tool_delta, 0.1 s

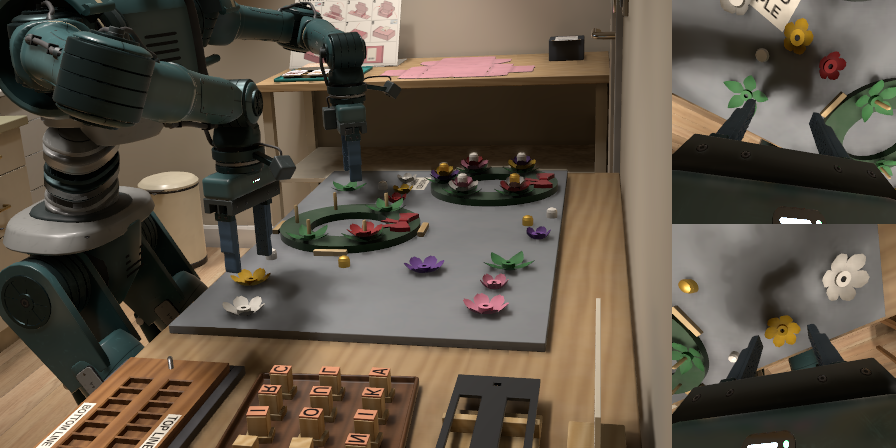R -147 398 1187, 0 100 0, -50 0 -87, 63. L 3 387 1595, 0 100 0, 11 0 -99, 76. Base. Camera 453, -2 29 96, 100 7 0

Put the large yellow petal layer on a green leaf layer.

R500500500 L504455505500500513500 B500500500
